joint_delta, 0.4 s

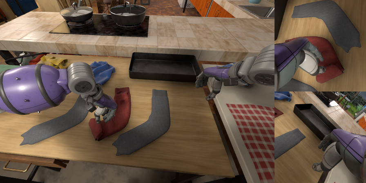R joints 120 76 -102 124 -121 55 -132, 479 -259 952, 0 0 -100, 98 19 0, 50, tips 15 15 124, 21 79 125, 4 80 125, -13 80 122. L joints 92 49 -81 116 69 -78 12, 405 142 858, -26 37 -89, -52 73 45, 16, tips 15 -31 125, 21 -62 125, 4 -62 126, -13 -63 122. Torso joints 425. Base. Head 0 49. Camera 167 0 1304, 66 0 -75, 0 -100 0

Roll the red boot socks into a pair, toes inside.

R501500501500501501500499t500500500i500500500m500500500r500500500 L450619526581469673477500t500499500i500501500m500500500r500501500 E500500
